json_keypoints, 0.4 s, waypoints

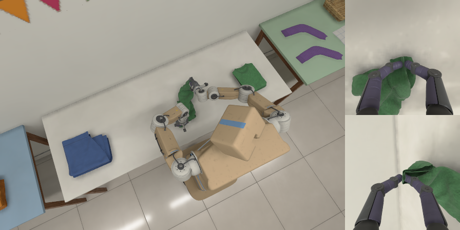R 589 -73 170, 81 -8 -58, -57 6 -82, 0, tips 0 -7 147, 0 8 148. L 351 111 15, 1 0 -100, 16 99 0, 2, tips 0 12 141, 0 -7 140. Base. Camera -28 331 1512, 30 -12 -94, -43 -90 -2
{"right": {"points": [491.5, -63.1, 239.2, 594.8, -73.5, 178.3, 583.4, -72.4, 162.0], "thumb": [0.0, -6.9, 147.1], "index": [0.0, 8.3, 147.6]}, "left": {"points": [349.9, 111.1, 135.0, 352.5, 121.8, 15.0, 348.9, 99.9, 15.1], "thumb": [0.0, 11.9, 141.3], "index": [0.0, -6.9, 140.5]}, "base": [0.0, 0.0, 0.000]}

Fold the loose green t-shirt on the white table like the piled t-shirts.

{"right": {"points": [491.2, -63.0, 239.4, 594.6, -73.5, 178.5, 583.1, -72.4, 162.2], "thumb": [0.0, 20.6, 130.4], "index": [0.0, -30.1, 122.2]}, "left": {"points": [348.9, 111.4, 132.8, 351.5, 121.3, 12.8, 348.2, 101.6, 12.8], "thumb": [0.0, 10.2, 142.8], "index": [0.0, -5.3, 142.2]}, "base": [0.1, -0.1, 0.000]}
